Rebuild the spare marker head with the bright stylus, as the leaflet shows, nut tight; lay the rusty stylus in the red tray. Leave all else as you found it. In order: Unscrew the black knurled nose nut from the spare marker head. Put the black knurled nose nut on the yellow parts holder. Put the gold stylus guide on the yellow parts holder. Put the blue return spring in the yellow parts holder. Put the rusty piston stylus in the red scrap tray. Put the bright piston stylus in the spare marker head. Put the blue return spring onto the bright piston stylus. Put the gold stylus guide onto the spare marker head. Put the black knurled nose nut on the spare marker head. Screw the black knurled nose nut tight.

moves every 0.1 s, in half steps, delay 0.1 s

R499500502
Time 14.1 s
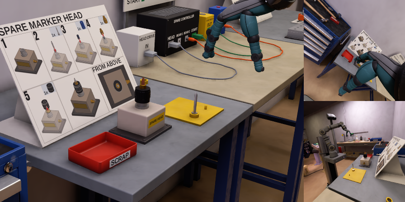C520 R539553449500600500427500568081t513490603i518589604m503590605e634531447

B504499501
B514498502
R499500506 B529496503
B542495505
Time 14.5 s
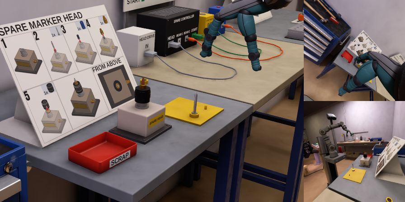C520 R537553451500600501426499568081t513490603i518589604m503590605e632531449

B552493507
B559492508
B562492508
B561493508
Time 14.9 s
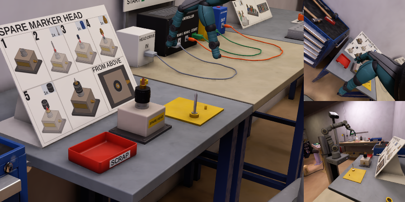C520 R522553468500600500425500566081t513490603i518589604m503590605e618531465

B555493507
B547494506
B535495504
B521497503
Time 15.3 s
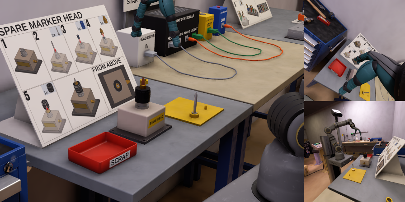C520 R507553483500600500424500565081t513490603i518589604m503590605e603531482

hold
hold
hold
hold
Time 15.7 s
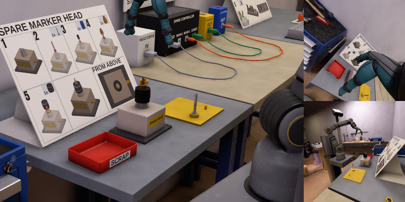C520 R505553484500600500423500564081t513490603i518589604m503590605e599531487

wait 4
Ri501500500
Ri502500500m501500500
Rm502500500
hold
hold
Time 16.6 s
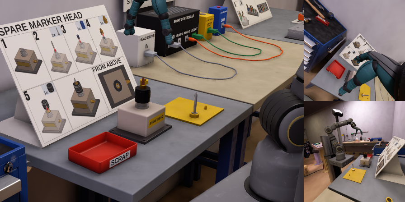C520 R505553485500600500424500564081t513490603i520589604m505590605e599531486

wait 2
R499500513500516500500t500501500i500496501m500498500
R497500527500532500500t500507501i500490501m500493500
R495502542500542500500t500511501i500486501m500488500
R492502557500546500500t500515501i500488500m500488500
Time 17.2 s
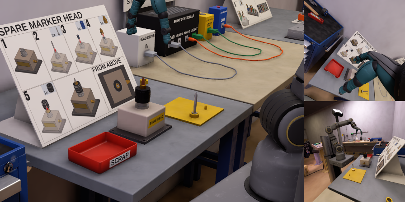C520 R504553487500600500431500573078t513493604i520582606m505586605e598530486

R491502573500546500500i500496500m500488500
R491504584500546500500t500505500i500496500m500495500
R491506592500546500500i501500500m500499500
R490508593500546500500t500510500i500494500m500497500
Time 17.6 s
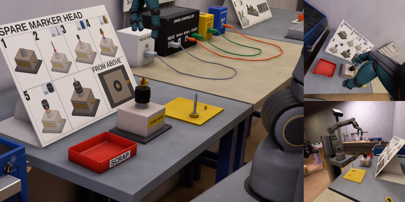C520 R503554499500600500454500589056t513505605i520574606m505574605e593529483

R490512593500546500500t500502500i500499500m500498500
R490514593500546500500t500509500i500496500m500495500
R490516593502546501500t500497500i500501500m500499500
R491520592502546501500
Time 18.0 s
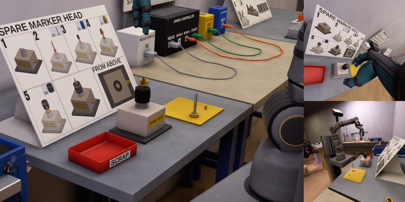C520 R501556516500600499481501598047t513511605i520570606m505571605e586528482

R492524590503546499500m500501500
R491530587500546500500
R491536587500546500500
R491542584500544500500
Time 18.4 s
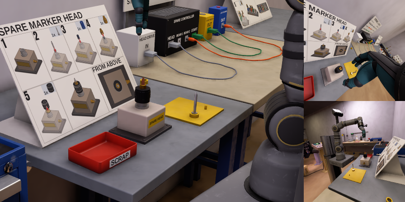C520 R500560531500600500509500600051t513507605i520571606m505571605e576527484

R492552578502544501500
R493560569502546501500
R495566556502546501500
R495568544500546500500
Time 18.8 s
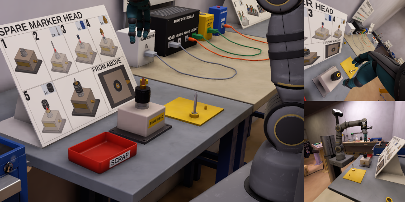C520 R498570544500600500536500593051t513507605i520572606m505571605e565528487

R497562531500546500500
R498554518500546500500
R499540509500546500500
R501532506500544500500
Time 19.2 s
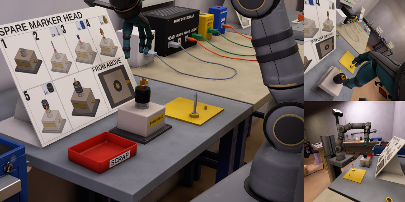C520 R498581549500600500561500579051t513507605i520571606m505571605e555532491

R501522503500544500500
R501518503500542500500
R501512503500530500500
R501510503
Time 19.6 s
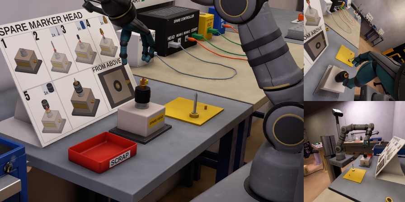C520 R498585550500600500580500560051t513507605i520572606m505571605e548535493

hold
hold
R500500500500500500500
hold
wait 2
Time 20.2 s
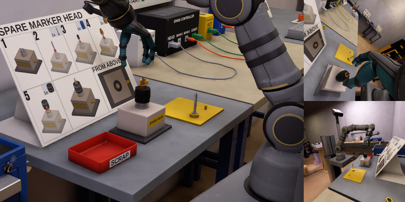C520 R498586550500600500582500557051t513507605i520571606m505571605e546536494

hold
hold
hold
R502498504
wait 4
R516506498
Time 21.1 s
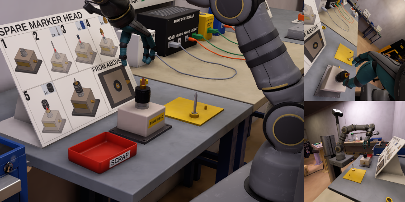C520 R498585550500600500582500557051t513507605i520571606m505571605e546536494

R531518496
R537544495
R528570497
R516580498
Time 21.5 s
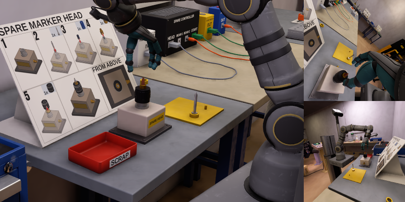C520 R502590549500600500582500557051t513507605i520572606m505571605e549534493

R507572500
R502554501
R502538501
R501524503
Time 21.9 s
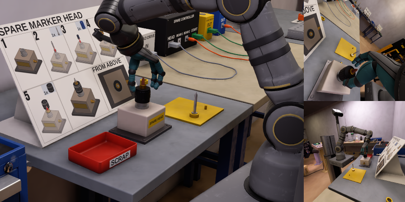C520 R504602549500600500582500557051t513507605i520571606m505571605e549534493

R502516501
hold
hold
hold
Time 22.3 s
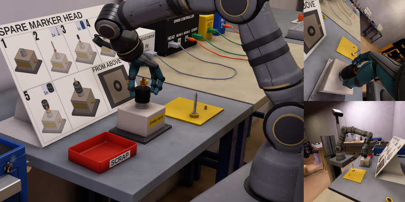C520 R504605549500600500582500557051t513507605i520572606m505571605e548535493

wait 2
Rt500504500i500496500m500495500
hold
Ri500496500m500495500
Rt500504500i500495500m500495500
Rt500504500i500495500m500495500
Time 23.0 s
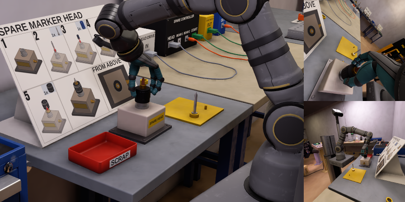C520 R504605549500600500582500557044t513511605i520568606m505566605e548535493

Rt500504500i500495500m500495500
Rt500499500i500494500m500495500
Rt500499500i500494500m500495500
R501500503i500494500m500495500
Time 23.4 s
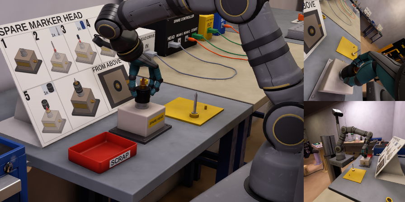C520 R504605549500600500582500557036t513512605i520561606m505560605e548535493

Ri500494500m500499500
Rt500509499i500496499m500496499
Rt501518497i499493498m500493497
Rt502526493i498489496m500489495
Rt502526493i498488496m500488495
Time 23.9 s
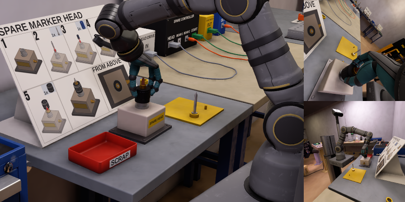C520 R504605549500600500582500557032t513514605i520558606m505558605e548535494

R499500502500496500500t502527493i498485496m500487495
R499498502500488500500t502526493
R497498501500476500500t503528492i498484495m499486495
R497500501500464500500t503530490i498483494m499485494
R497500501500448500500
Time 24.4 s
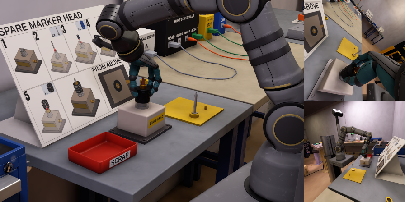C520 R504605549500600500578500562031t512515604i520558606m505558605e549534493

R497500501500432500500t503530491
R499498502500414500500i498483495
R499498502500396500500
R498498499500384500500
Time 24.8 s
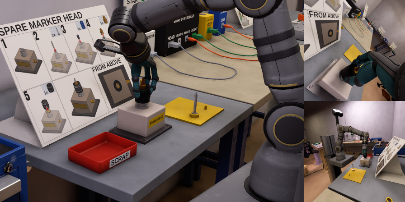C520 R503605549500600500550500587030t512515604i520558605m505558605e557531490

R498498499500378500500
R498500499500380500500
R499500497500386500500
R501500498500392500500e553498503
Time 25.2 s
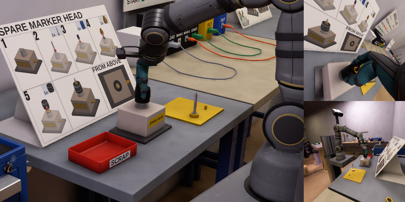C520 R503605549500600500480500598030t513515604i520558606m505558605e572527487

R501498498500400500500
R500498500500406500500e536504533
R502498501500410500500
R501498498499406502500e524510558
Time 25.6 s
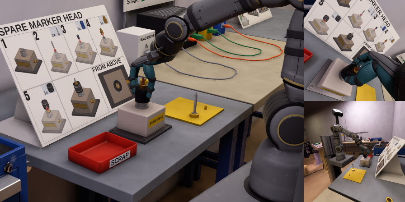C520 R503605549501600501426500568030t513516604i520559606m505558605e580527488

R500496500499400502500e527516579
R501496498497390501500
R501498498498382499500
R503498499498378499500
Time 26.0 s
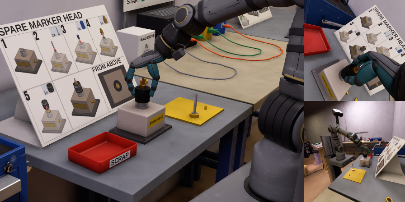C520 R503605549500600501401500514030t513516604i520559606m505558605e586530501

R503500499498378499500
R503500499500378500500
R504500500500378500500
R504500500500378500500
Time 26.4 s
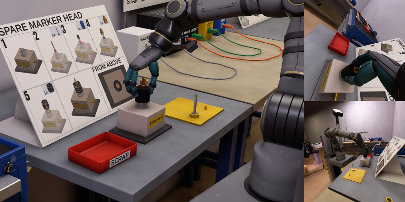C520 R503605548500600500418500443030t513516604i520559606m504558605e588543525

R504500500501378498500e411564557
R503500502501378498500e399550535
R503500502501384498500
R503500502501420498500
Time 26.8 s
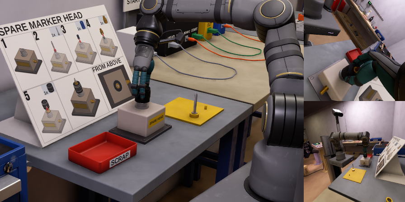C520 R503605548499600500479500402030t513516604i520559606m504558605e574555537

R503500502500460500500t501529491i498481494m500484494
R502500504500488500500
hold
R501498503
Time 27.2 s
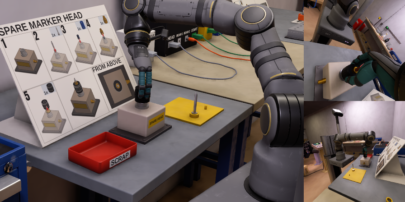C520 R503605548499600499515499401030t512516604i520559606m504558605e566559538

hold
R501500503500500500500
hold
hold
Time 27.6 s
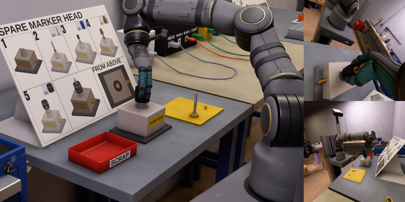C520 R503605548500600499516499401030t511516604i520559606m505558605e565559538

Rt504528491
Rt503525493i498484495m500486495
R501500503502508501500t501511498i499493498m500494498
R501500503503516499500t500499500i500501500m500501500
R501498503503534499500t500499500
R499498502501554498500t500498500i500502500m500501500
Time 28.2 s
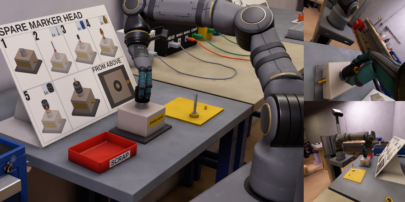C520 R503605548500600499513500401032t511515604i521559606m505559606e566559538

R499498502500582500500t501498500i500502500m500501500
R499498502499606502500t501496500i499504500m500504500e583448468
R500496500499622502500t501495500i499508499m500507499
R500498500500628500500t501498500m500507499
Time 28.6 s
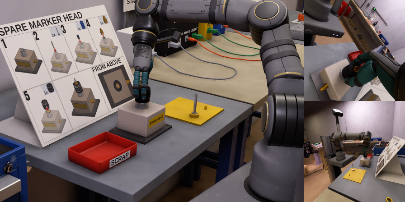C520 R503605548500600500471500404038t511513604i521563606m505563606e575554536

R500498500500630500500i500504499m501504499
R499498502499630502500t501501500i500499500m501500500
R499498502499630502500i500498500e518414369
R499500502499628502500
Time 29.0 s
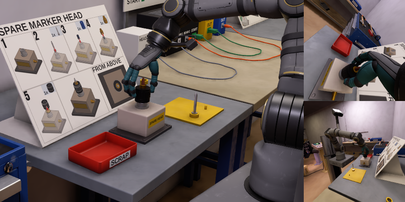C520 R503604549500600501413501451046t512510604i520569605m505568605e588541522

R501502503500624500500t500501500e464434353
R503506502500616500500e466458380
R503508502498606499500e475478413
R501508503499598502500e481488438
